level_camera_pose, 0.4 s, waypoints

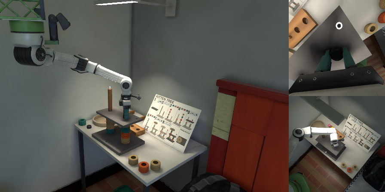R -104 588 1344, 0 100 -1, 24 -1 -97, 36. Base. Camera 1541, 1 31 95, 100 -4 0
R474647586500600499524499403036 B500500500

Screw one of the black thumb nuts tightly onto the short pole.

R474647586500600499525499403052
